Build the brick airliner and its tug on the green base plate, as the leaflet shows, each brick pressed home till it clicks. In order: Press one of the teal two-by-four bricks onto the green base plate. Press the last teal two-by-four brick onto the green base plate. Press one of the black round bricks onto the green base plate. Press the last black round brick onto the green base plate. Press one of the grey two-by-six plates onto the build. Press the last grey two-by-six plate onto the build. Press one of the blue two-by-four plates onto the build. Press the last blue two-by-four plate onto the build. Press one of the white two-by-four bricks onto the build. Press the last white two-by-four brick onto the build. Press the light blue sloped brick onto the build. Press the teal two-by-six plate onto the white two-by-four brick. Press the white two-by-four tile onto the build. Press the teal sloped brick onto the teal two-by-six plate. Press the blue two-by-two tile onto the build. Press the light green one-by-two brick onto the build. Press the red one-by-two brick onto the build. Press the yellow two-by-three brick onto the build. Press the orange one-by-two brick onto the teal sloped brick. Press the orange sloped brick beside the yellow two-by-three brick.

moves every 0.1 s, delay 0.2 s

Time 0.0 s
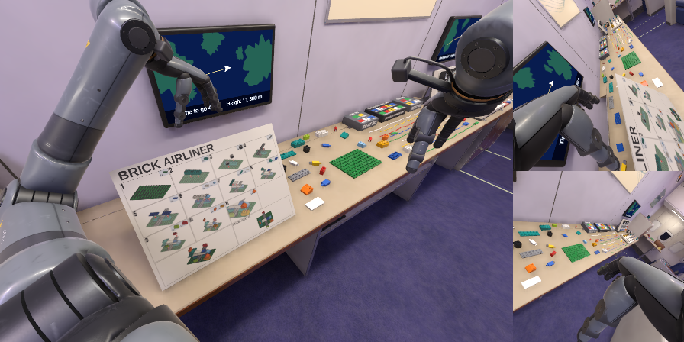C538 R575556340500600500557500582096t517487622i529606624m506607625r482607621e609537249 L463554376500600499442500418096t517513622i529394623m506393625r482393621e403571316 E536538

hold
Lm500502500
Lm500519499r501511502
Lm500544486r504542495
Li500501500m500556464r505563468
Lm500543457r504553450
Lm500520468r501526455
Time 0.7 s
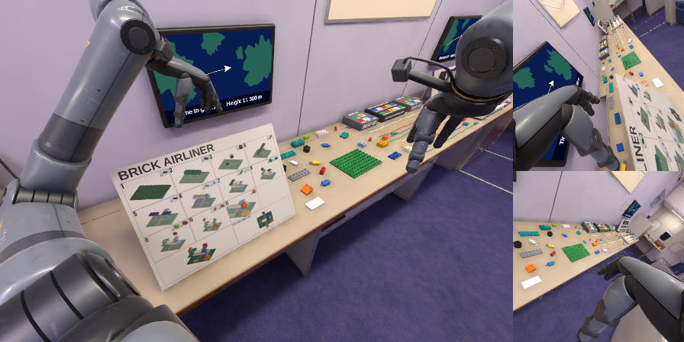C538 R575556340500600500557500582096t517487622i529606624m506607625r482607621e609537249 L463554376500600499442499418087t517513622i529394623m506425618r484420621e403571316 E536538

hold
Lm500502493r500502492
Lm500500495r500500495
Rm500498500 Lm500500496
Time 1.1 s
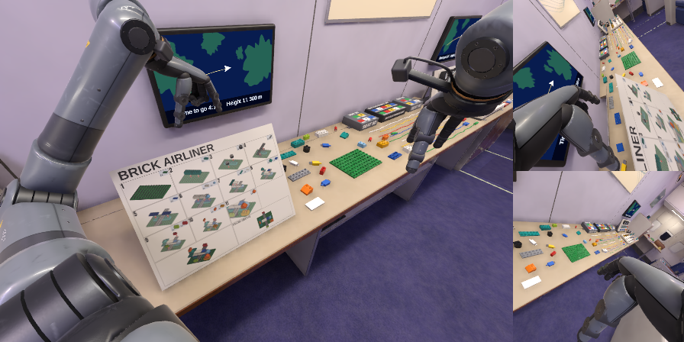C538 R575556340500600500557500582096t517487622i529606624m506607625r482607621e609537249 L463554376500600499442500418071t517513622i529395624m506456580r487460571e403571316 E536538

Rm500481499r501490501
Rm500456486r504458495
Ri500499500m500444464r505436468
Rm500457457r504447448
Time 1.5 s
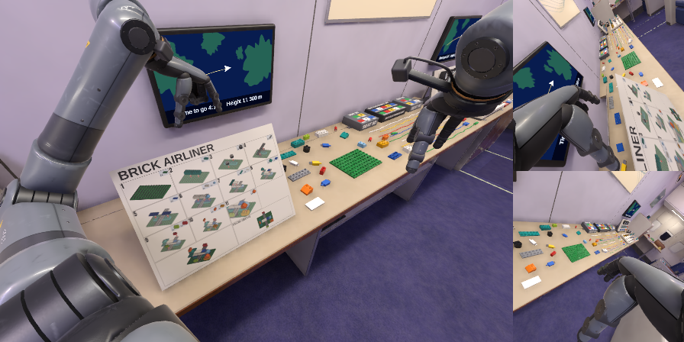C538 R575556340500600500557500582096t517487622i529606624m506596624r483601622e609537249 L463554376500600499442499418071t517513622i529395624m506456575r487460567e403571316 E536538

Rm500480468r501474453
hold
Rm500498493r500500492
Rm500499495r500500497
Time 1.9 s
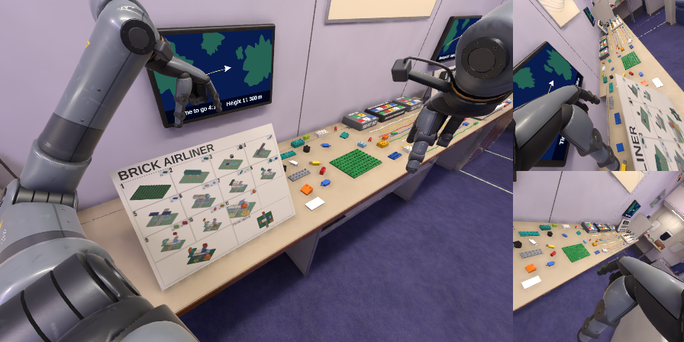C538 R575556340500600500557500582071t517487622i529605624m506545581r487540572e609537249 L463554376500600499442499418071t517513622i529395624m506456575r487460567e403571316 E536538

Rm500500496
R497501501501500502500
R493502502502499505500
R489504503504499508500e502505499
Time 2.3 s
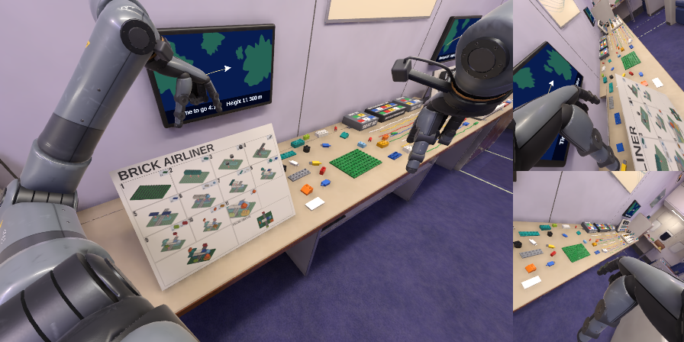C538 R575556340499600500557500582071t517487622i529605624m506544575r487540567e609537249 L463554376500600499442499418071t517513622i529395624m506456575r487460567e403571316 E536538

R485505504505499511500e503504497
R480505504506499514500e504506496
R475505504507500518500e505509495
R471503504507500523500e506510493
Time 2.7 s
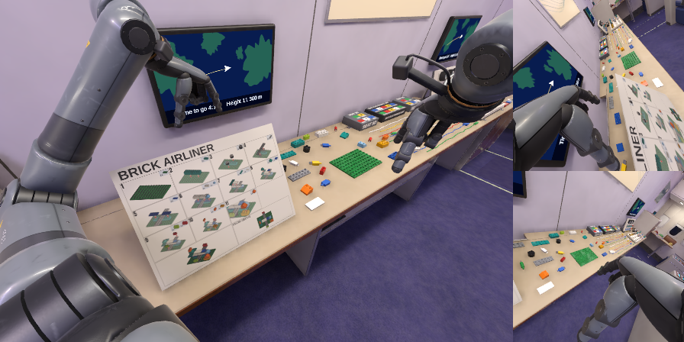C538 R569558342486599506556503583071t517487622i529605624m506544575r487540567e610539248 L463554376500600499442499418071t517513622i529395624m506456575r487460567e403571316 E536538

R467500503507501527500e506512493
R464496502507502531500e507515492
R463490500507503535500e507516491
R464484497505504539500e507517490
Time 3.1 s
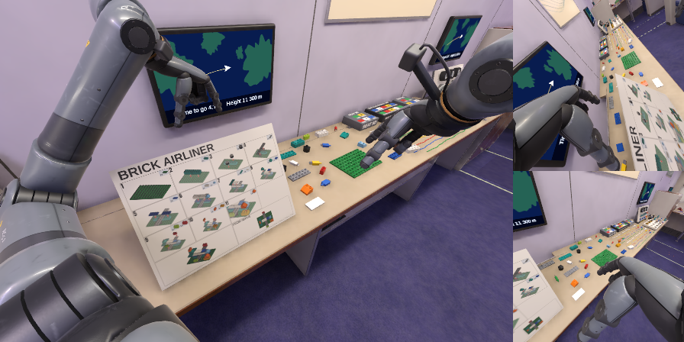C538 R554558344452586516553514583071t517487622i529605624m506544575r487540567e612543246 L463554376500600499442499418071t517513622i529395624m506456575r487460567e403571316 E536538

R467478495503505544500e508518487
R472471495501507548500e508519486
R480465494499508551500e507520486
R491460494496509555500e507523483
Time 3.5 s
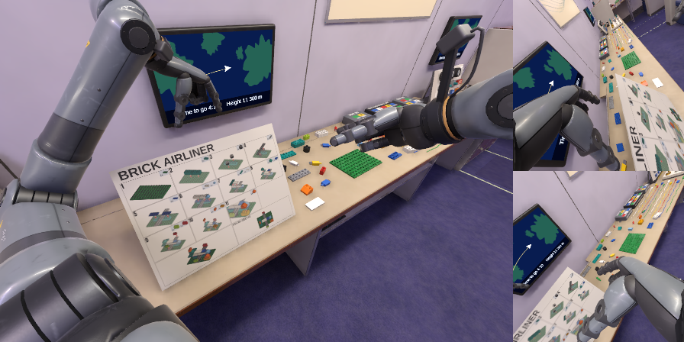C538 R538549343413543525543540581071t517487622i529605624m506544575r487540567e615550242 L463554376500600499442499418071t517513622i529395624m506456575r487460567e404571316 E536538

R503458495493509558500e506523483
R516460496491510560500e505520483
R526464498488510561500e505520482
R533469500487509562500e503519485
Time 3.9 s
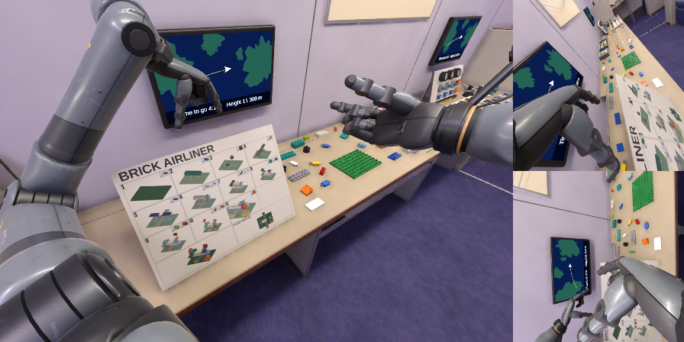C538 R535529341413469538507569572071t517487622i529605624m506544575r487540567e618559236 L463555376500600499442499418071t517513622i529395624m506456575r487460567e403571316 E536538

R537475500487508562500
R541480500487506563500
R546483499487505566500
R555488500487505570500
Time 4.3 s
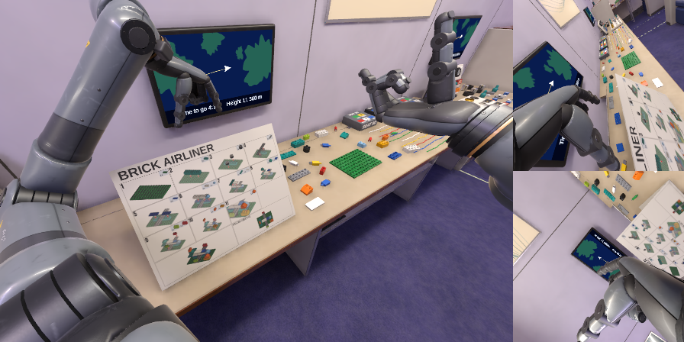C538 R552514342473423558450563560071t517487622i529605624m506544575r487540567e620565229 L463554376500600499442499418071t517513622i529395624m506456575r487460567e403571316 E536538

R562497500486505571500e500505495
R561509499486505569500e501503493
R555520497487507565500e501502494
R545530494487508561500e501502494
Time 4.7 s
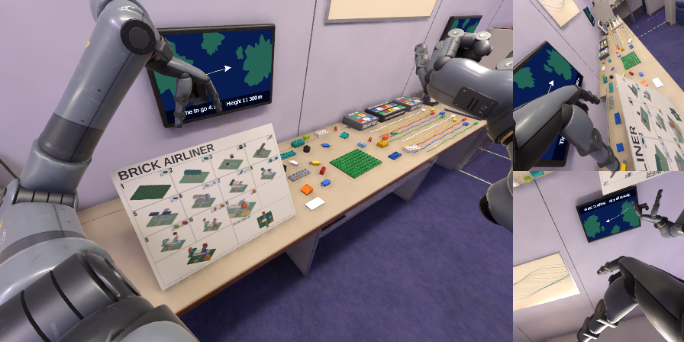C538 R580512343549452573418502557071t517487622i529605624m506544575r487540567e620569226 L463554376500600499442499418071t517513622i529395624m506456575r487460567e404571316 E536538

R535538492487509557500e501502494
R526543489486510554500e501502494
R518544485485511550500e501502494
R509544481485512545500e501501494
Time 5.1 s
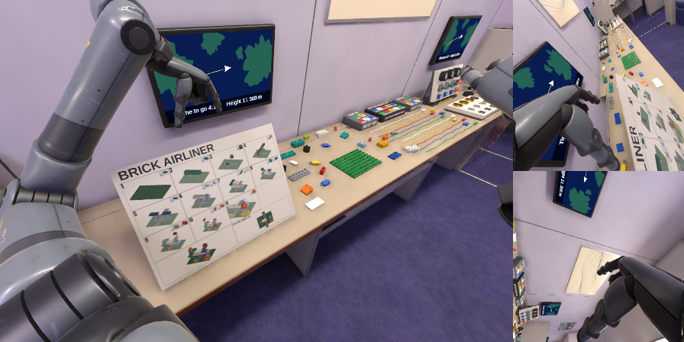C538 R599529340569524568448451570071t517487622i529605624m506544575r487540567e620570223 L463554376500600499442499418071t517513622i529395624m506456575r487460567e403571316 E536538

R502543479485513540500e500501497
R497540477484513535500e500500498
R494537476484513530500e501500496
R492532475485513526500e501499496
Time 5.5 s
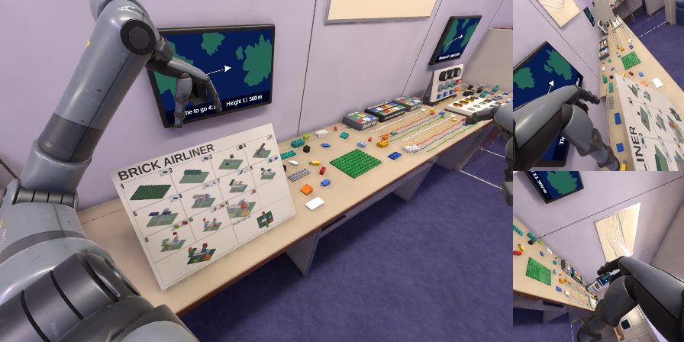C538 R601551331545577545496451587071t517487622i529605624m506544575r487540567e620571221 L463554376500600499442499418071t517513622i529395624m506456575r487460567e403571316 E536538

R491527475486512522500e500500498
R491523476486510518500e500500498
R491519478487509515500e500501499
R493515480489508512500e500499499
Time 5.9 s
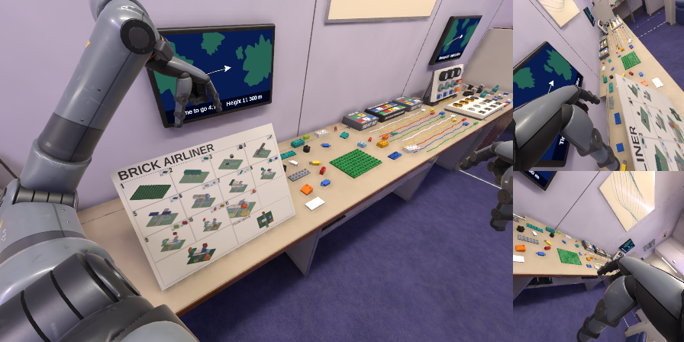C538 R597565319518596520527476593071t517487622i529605624m506544575r487540567e621571219 L463554376500600499442499418071t517513622i529395624m506456575r487460567e403571316 E536538

R494512484491506509500e501498497
R495508487493505506500e500499500
R496505491495504504500
R498503495497502502500
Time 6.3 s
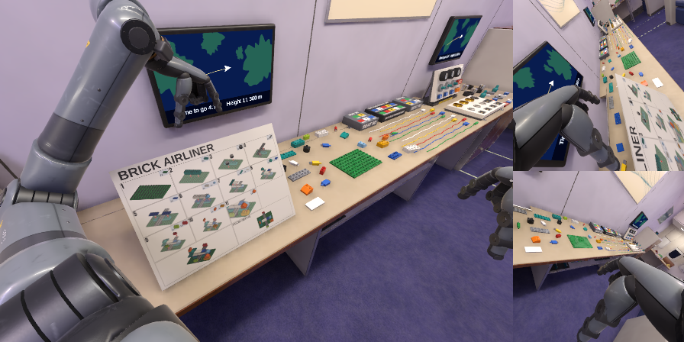C538 R593571310503600504540495592071t517487622i529605624m506544575r487540567e621571217 L463554376500600499442499418071t517513622i529395624m506456575r487460567e403571316 E536538

hold
R500500500
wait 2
L500491499500503500500t500495502i499510502e497490499
L504482499500508500500t500489502i498516500e495478499
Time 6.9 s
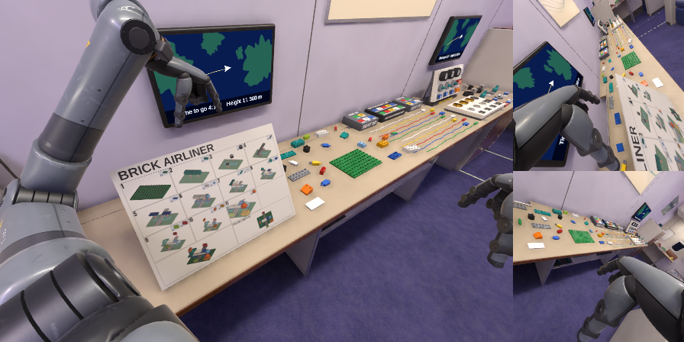C538 R592573308500600500542500591071t517487622i529605624m506544575r487540567e621571217 L463554376500600499442499418071t517513622i529395624m506456575r487460567e403571316 E536538

L520479497500516500500i499515498e500470505
L536482494500524500500t500490500i499512492
L543489494500528500500t500491496i499511486
L544495494500530500500t500490491i499511487
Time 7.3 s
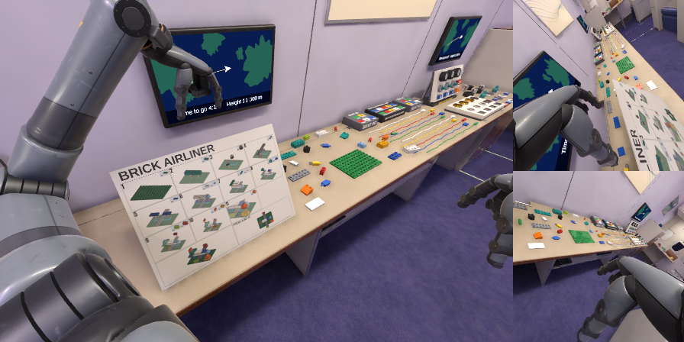C538 R592573309500600500542500591071t517487622i529605624m506544575r487540567e621571217 L467548376500600499432499426054t517504624i528410624m506456575r487460567e403563317 E536538

L543499494500530500500t500488485i500503493
L542501494501530499500t500488487i500503497e515475511
L541503494501527498500t500495499e523494521
L541506495500524498500t500502502i500501499e529509527
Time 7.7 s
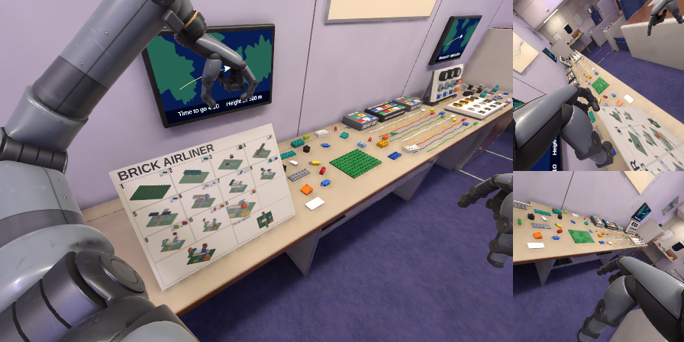C538 R592573308500600500542500591071t517487622i529605624m506544575r487540567e621571217 L485545373498600499408498462035t517491616i527423610m506456575r487460567e407549321 E536538

L530510497500517499500t500499499i500501500
L515513498500510500500t501493496i500506498m500500498r500499498
L504509498t500501498i500501500m500501500r500499500
L500503499t500499497m500500501
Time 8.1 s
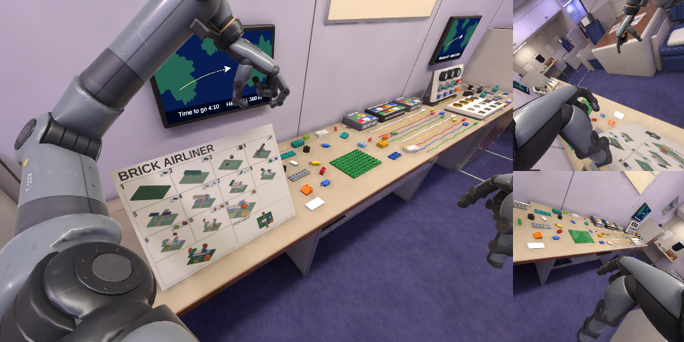C538 R592573308500600500542500591071t517487622i529605624m506544575r487540567e621571217 L502548371500600500400500496030t517487612i527424609m506456575r487460567e417549330 E536538

Lt500499499i500502500m500501500r500500499
Lt500501498i500499500m500499500r500501500
Lt500499499
R500496500 L500495500500501500500i500498501r500500501e500496500
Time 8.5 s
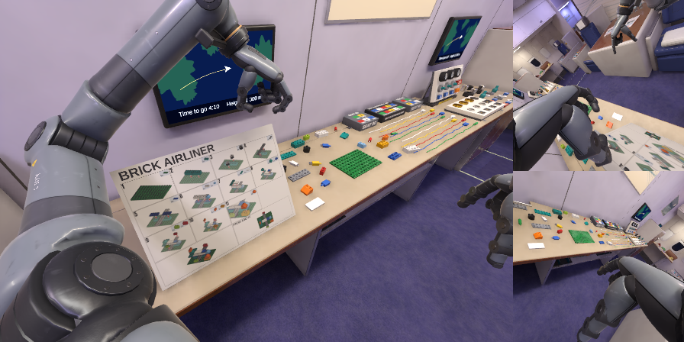C538 R592573308500600500542500591071t517487622i529605624m506544575r487540567e621571217 L503551371500600500400500499026t517483608i526426609m506456575r487459567e418550331 E536538

R500488499e500488499 L499487500e500488500
R500480499e500480499 L500480499e499480499
R500475499e500476501 L500475499e500477500
R500472500e500475502 L500472500e501476501
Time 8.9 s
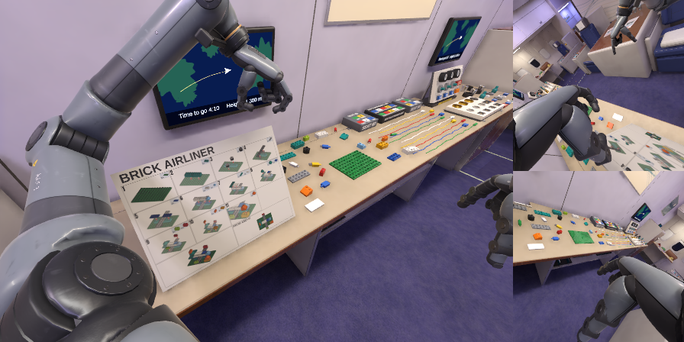C538 R592573308500600500542500591071t517487622i529605624m506544575r487540567e621571217 L503550371500600500400500500025t518482607i527425609m506456575r487460567e418550331 E536538

R499473500e500475502 L500473500e501476501
R499477500e500477500 L500477500e500477500
R500483500e500480497 L500483500e497479498
R500491500e500488497 L500491500e497487498
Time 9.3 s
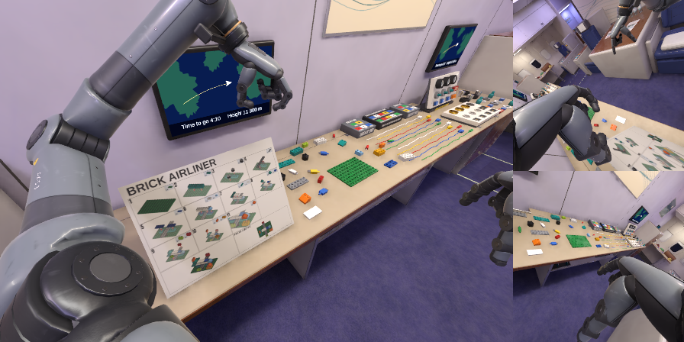C538 R592571308500600500542500591071t517487622i529605624m506544575r487540567e621571218 L503549371500600500400500500025t518482607i527425609m506456575r487460567e419550331 E536538

hold
hold
hold
hold
